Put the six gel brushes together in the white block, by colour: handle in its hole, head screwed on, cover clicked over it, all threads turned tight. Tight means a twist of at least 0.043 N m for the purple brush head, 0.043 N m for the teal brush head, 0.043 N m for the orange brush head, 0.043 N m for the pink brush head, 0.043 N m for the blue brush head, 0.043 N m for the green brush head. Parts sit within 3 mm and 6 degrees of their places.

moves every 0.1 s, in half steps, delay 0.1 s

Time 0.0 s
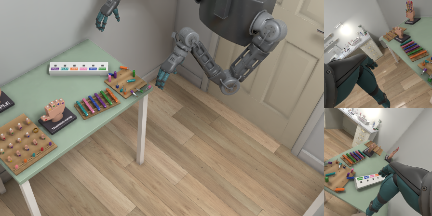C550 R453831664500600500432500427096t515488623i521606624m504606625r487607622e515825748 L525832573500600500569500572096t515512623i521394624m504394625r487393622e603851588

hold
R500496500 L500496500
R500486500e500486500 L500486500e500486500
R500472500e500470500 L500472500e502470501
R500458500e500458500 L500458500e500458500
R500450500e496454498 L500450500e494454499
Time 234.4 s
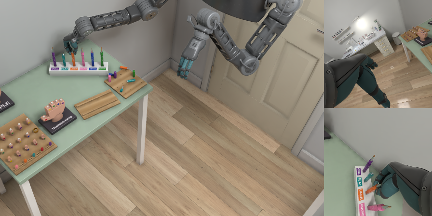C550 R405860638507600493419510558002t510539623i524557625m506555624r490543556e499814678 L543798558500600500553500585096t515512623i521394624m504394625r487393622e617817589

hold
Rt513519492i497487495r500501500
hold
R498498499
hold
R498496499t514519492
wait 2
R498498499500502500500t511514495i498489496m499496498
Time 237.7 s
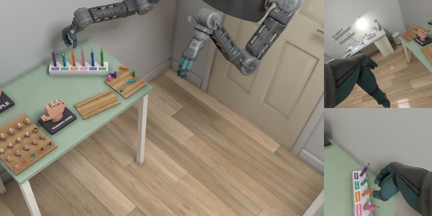C550 R405847638507600494419509559019t515530624i524564625m506563625r490540566e493810683 L543798558500600500553500585096t515512623i521394624m504394625r487393622e617817589

R498500499e465456544
Re464454541
Re466450538
Re475458528
hold
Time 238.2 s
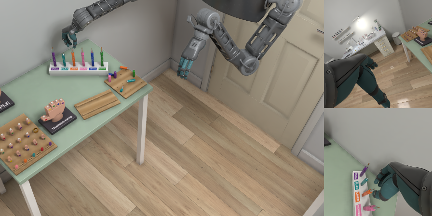C550 R405847638507600494419509559019t515530624i524564625m506563625r490540566e484799694 L543798558500600500553500585096t515512623i521394624m504394625r487393622e617817589

R502500501
hold
hold
hold
Rt500499501i500502501
Rt500490502i499512503m499493494
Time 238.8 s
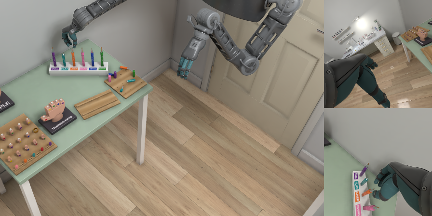C550 R405847639507600493419510558019t515530624i524564625m506563625r490540566e483796696 L543798558500600500553500585096t515512623i521394624m504394625r487393622e617817589

Rt500476502i497527502m499482476
Rt501465499i496535498m499480460
Rt501467497i493530496m501488459
Rm501498477
Ri496507498m501500490
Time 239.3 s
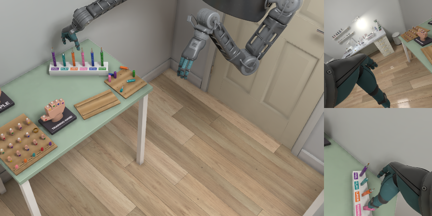C550 R405847639507600493419510558058t515497625i519599626m506542587r490540566e483796696 L543798558500600500553500585096t515512623i521394624m504394625r487393622e617817589

Rm500501495
hold
R508496497497498503500t499511501i499488501
R524486491493496506500i500488502
R548480484486492511500t500515501i500487501
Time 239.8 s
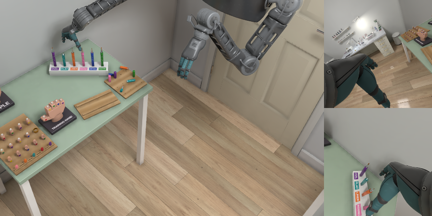C550 R405846638507600493419510558069t515490624i515603624m506544575r490540566e483796697 L543798558500600500553500585096t515512623i521394624m504394625r487393622e617817589

R570480476480488515500t500512500i500487500
R586488472477486518500t500512500i500488500e541510570
R592494469474486519500t500513500i500489500e547512567
R595500467472486518500t500512500i500488500
R595508467472486518500t500511500i500488500
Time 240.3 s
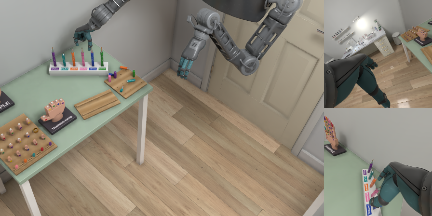C550 R423842632494597476413507548037t515510624i515582625m506544574r490540566e492798712 L543798558500600501553500585096t515512623i521394624m504394625r487393622e617817589

R595516467470486518500t500509500i500488500
R596524466470486518500t500509500i500494500e569524541
R593534467471486516500t500508500i500494500e569522537
R591544468470486513500t500501499i500496499e575524528
R586556468470486513500t501507498i501487497m500500498r500500498e581528520
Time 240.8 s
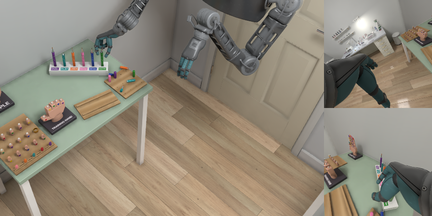C550 R447847622484586451407503535016t515525625i515568626m506544574r490540566e509805724 L543798558500600501553500585096t515512623i521394624m504394625r487393622e617817589

R581566470473488512500t500503499i500496499m501500500r499500500e582530512
R572576475476490509500t501511498i501491498m500500498r500500498e581532500
R562584479479490508500t500499501i499505501m500500501r500500501e578532491
R549588482482492505500t500503500i500497500e572532481
R536588487488494503500t499495502i499506502e560530474
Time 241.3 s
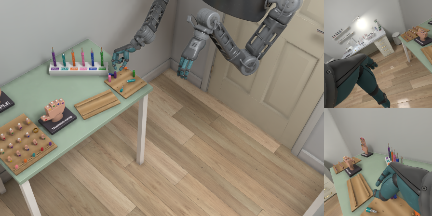C550 R467864614482570431403501525003t516533623i516559624m506543573r490540565e529813725 L543798558500600500553500585096t515512623i521394624m504394625r487393622e617817589

R523574493492496503500e544524474
R513556495495498502500e529516478
R505532498t500499500e517510486
R500514500
R499502502500500500500
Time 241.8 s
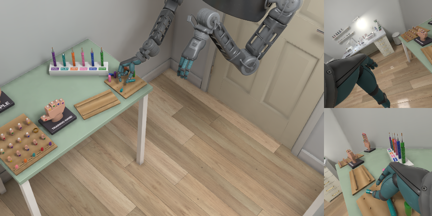C550 R473881612483565426402500522010t515529625i515564626m506544574r490540566e540818720 L543798558500600500553500585096t515512623i521394624m504394625r487393622e617817589

hold
R500500500
R498502490
R492506473
R489508460500502500500
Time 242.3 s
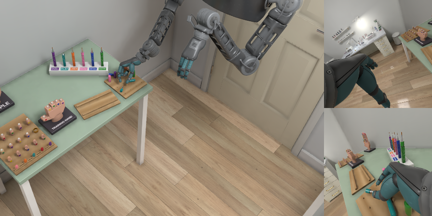C550 R472881612483565426402500522010t515529624i515564626m506544574r490540566e540819719 L543798558500600500553500585096t515512623i521394624m504394625r487393622e617817589

R489510456
R491514466500502500500
R495520482e493510475
R498520495
R500516500
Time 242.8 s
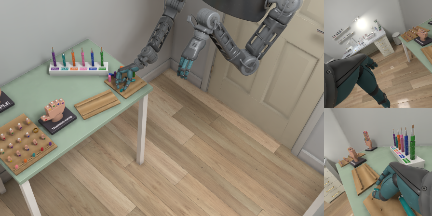C550 R470884603482565426403500524010t515529624i515564626m506544574r490540566e539823710 L543798558500600500553500585096t515512623i521394624m504394625r487393622e617817589

R500510500
hold
hold
hold
Rt500506500i500495500
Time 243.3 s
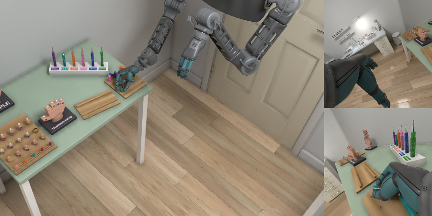C550 R470887603482565426403500523010t515529624i515564626m506544574r490540566e539823709 L543798558500600500553500585096t515512623i521394624m504394625r487393622e617817589

hold
Ri501494500
Rt500505500i501494500
Rt500502499i501497499
Rt500507498i501494498m500500499r500500499
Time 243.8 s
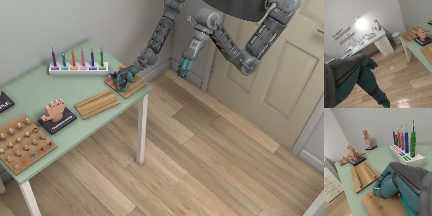C550 R470887603482565426403500523003t515533625i516559626m506544574r490540566e539823709 L543798558500600500553500585096t515512623i521394624m504394625r487393622e617817589

Rt500509497i501492497m500500497r500500497
Rt500508498i500494498
R500492500i501493498m500500497r500500497
R500480500m500500497r500500497
R500462500m500500497
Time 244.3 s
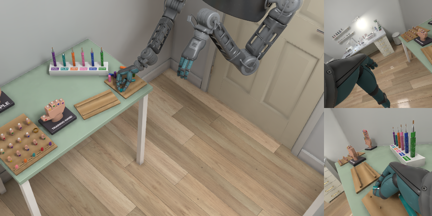C550 R470886603482565426403500524002t515534624i516558626m506544571r490540563e539823709 L543798558500600500553500585096t515512623i521394624m504394625r487393622e617817589

R498448499t501507498m500500497r500500497
R498446499e483488523
R500454500m500500497r500501498e483490519
R500470500
R500486500
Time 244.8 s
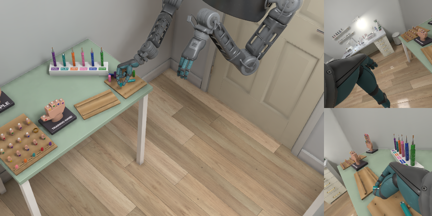C550 R470875603482565426403500523002t515534624i516558626m506544567r490541559e536821714 L543798558500600500553500585096t515512623i521394624m504394625r487393622e617817589

Rt502507498m500501498r500501499
hold
hold
R495476502504500500500
R484448506510500498500
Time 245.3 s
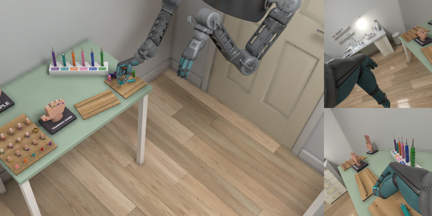C550 R470873603482565426403500523002t516534624i516558626m506545564r490542558e536820715 L543798558500600500553500585096t515512623i521394624m504394625r487393622e617817589

R467422512519498497500m500499501e431472522
R451412518527496494500e406462520
R441414520534494493500e395456511
R436426522538494493500
R433440523541492492500t501508497i501492497m500500499
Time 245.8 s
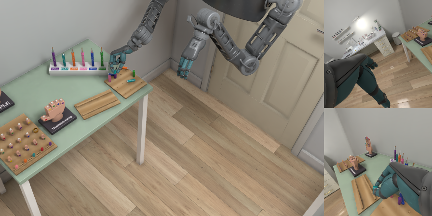C550 R461855607486578439402500521002t516534624i516558626m506544565r490542558e518813719 L543798558500600500553500585096t515512623i521394624m504394625r487393622e617817589

R430452524541492492500t501506498i500494498
R430462524540494494500m500501500
R431470522539494495500m500500501e430460471
R433476523539494495500r500500501e433460468
R430480524539494495500e441462465
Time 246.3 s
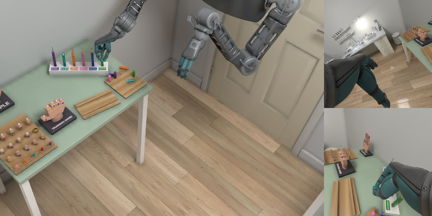C550 R444844614494595469401499515002t516534624i516558626m506545565r490542558e497803714 L543798558500600500553500585096t515512623i521394624m504394625r487393622e617817589

R430486524541494496500
R432490525541492496500
R433496523541492496500
R433500523540494498500
R433502523539494500500
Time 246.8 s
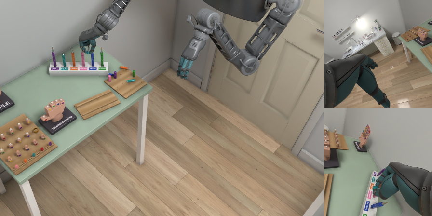C550 R426841622499600505400498508002t516534624i516558626m507544566r490542559e485795704 L543798558500600500553500585096t515512623i521394624m504394625r487393622e617817589

R433506523539492500500
R433512523539492500500t501508498i501492498r500500499
R435518524539492500500t501507498i501494498
R436524522539492500500t500508498i501492497m500500499
R436532522539492502500t501509498i502491497r500500499
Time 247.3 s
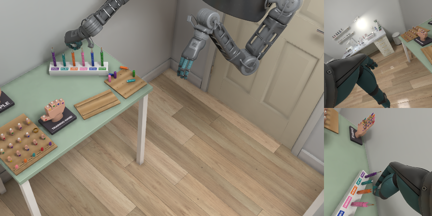C550 R409843629498592540400498501002t516534624i516558626m507544566r490542558e479793690 L543798558500600500553500585096t515512623i521394624m504394625r487393622e617817589

R440538522538494503500t501510497i502490496m500501498r500501499
R448544519534494502500t501512496i502489496
R461544514525494502500t501513496i501487496m500501498r500501499
R474540508516494503500
R487532505508496501500
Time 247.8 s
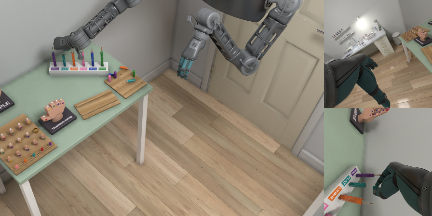C550 R394852635495575566400498495002t516535624i516558625m507545564r490543557e479793673 L543798558500600500553500585096t515512623i521394624m504394625r487393622e617817589

R497524501t501509498i501491497r500500499
R500512500t501505499i501495498m500499501r500499500
R500506500499500502500m500499502r500499501
Rt501506498r500499502
Rm500500502
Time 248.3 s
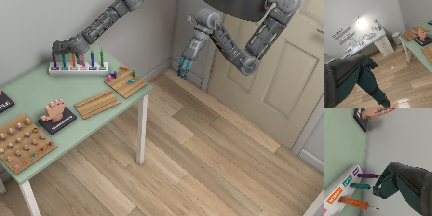C550 R393857636493573568400497494002t516534625i516558625m507545564r490543556e480794669 L543798558500600500553500585096t515512623i521394624m504394625r487393622e617817589

hold
R498502499
hold
R498504499
R499506502
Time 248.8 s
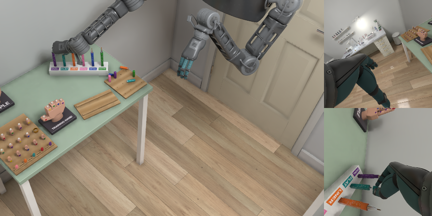C550 R392857636493573568400497493002t516534624i516558625m507545565r490542558e480794668 L543798558500600500553500585096t515512623i521394624m504394625r487393622e617817589

R500508500
R500508500
hold
R500504500
R500506500
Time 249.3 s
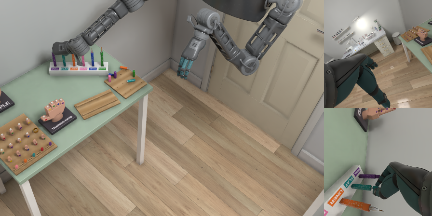C550 R392858636493573568400497494002t516534624i516558625m507545565r490542558e480794667 L543798558500600500553500585096t515512623i521394624m504394625r487393622e617817589

hold
Rt502506498i501493498r500500501
Rt503508498i501492498
Rt503509498i501491497m500500499r500500499
Rt503510497i502489496m500500498r500501498
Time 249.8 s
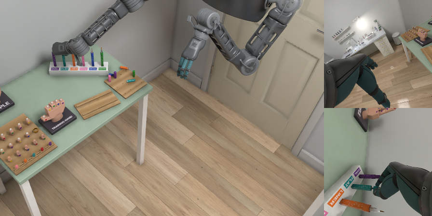C550 R392859636493573568400497494002t515535624i516558626m507545565r490542558e480794667 L543798558500600500553500585096t515512623i521394624m504394625r487393622e617817589

Rt503512496i502487495
R502500501t503513496
R502496501m500500499r500500499
R502492501i502488496
R500488500t502509497i501492497
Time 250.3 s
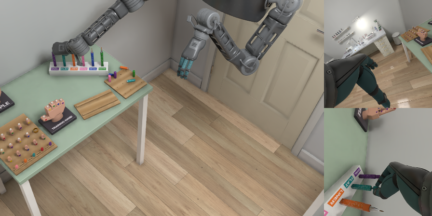C550 R392858636493573568400497494001t516535624i516557625m507545564r490543556e480794667 L543798558500600500553500585096t515512623i521394624m504394625r487393622e617817589

Rt501505499i500495499
R500496500m500500501r500500501
Rm500500502r500499502
Ri501494498
R499500502501500498500
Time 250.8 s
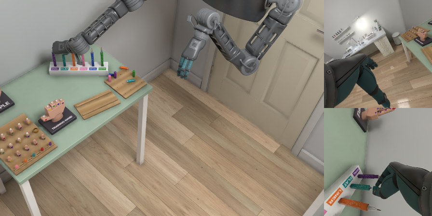C550 R392857636493573568400497493002t516534625i516558626m507545564r490543557e480794668 L543798558500600500553500585096t515512623i521394624m504394625r487393622e617817589

R499502502503500497500
R500504500505500498500
hold
R500504500
R500504500
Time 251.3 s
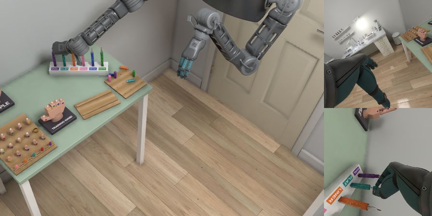C550 R392857636494571570400498493002t516534625i516558626m507545565r490542558e480794666 L543798558500600500553500585096t515512623i521394624m504394625r487393622e617817589

R500506500
R501506498
R500506500
R500504500
R500506500
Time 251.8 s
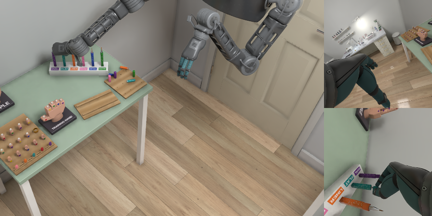C550 R392859636494571570400498493002t516534625i516558626m507545565r490542558e480794666 L543798558500600500553500585096t515512623i521394624m504394625r487393622e617817589

Rt501508498i501493498r500500501
R502504501t502509497i501492497r500501500
Rt502510497i501491497m500500499r500501499
Rt503511496i502489496m500500498r500501498
Rt503513496i502488496
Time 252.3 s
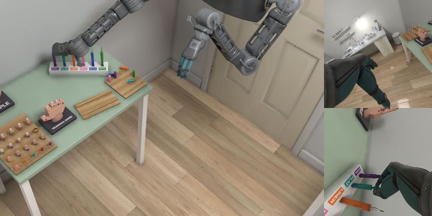C550 R392859636494571570400498493001t515535624i516558625m507545565r490543558e481794665 L543798558500600500553500585096t515512623i521394624m504394625r487393622e617817589

R502504501
R502506501
hold
Rt500511497i502488496
hold
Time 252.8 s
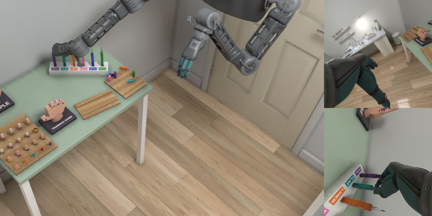C550 R392860636494571570400498493000t517541623i517552624m507545563r490543556e481795665 L543798558500600500553500585096t515512623i521394624m504394625r487393622e617817589

Rt498499502i499501502m499499511r500497510
Rt499496502i499503502
Rt499488501i498513501
R498500499500502500500
R498498499
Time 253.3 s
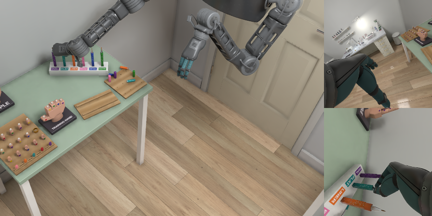C550 R392860636494571570400498493000t515537625i516555626m506543573r490540566e481795665 L543798558500600500553500585096t515512623i521394624m504394625r487393622e617817589

R500496500
R502490501501498498500
R501480503
R500466500
R500454500
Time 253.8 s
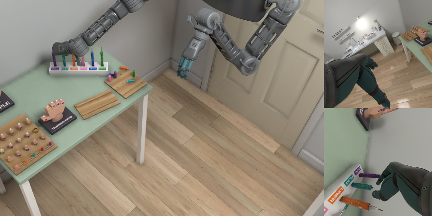C550 R392858636495571570400499493010t515529624i515564626m506544574r490540566e480794666 L544798558500600500553500585096t515512623i521394624m504394625r487393622e617817589

R498454499
R497460501
R500474500
hold
hold
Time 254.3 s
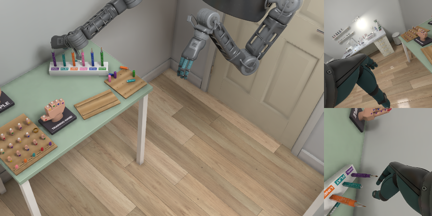C550 R392847636494571570400499493010t515529624i515564626m506544574r490540566e478792671 L543798558500600500553500585096t515512623i521394624m504394625r487393622e617817589

R500482500
R500462500e488484517
R498440499
R499432502
R500436500
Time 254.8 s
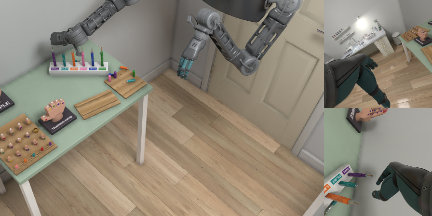C550 R392840636494571570400499493010t515529624i515564626m506544574r490540566e476789674 L543798558500600500553500585096t515512623i521394624m504394625r487393622e617817589

R500450500
R500472500
R500490500
R500500500
hold
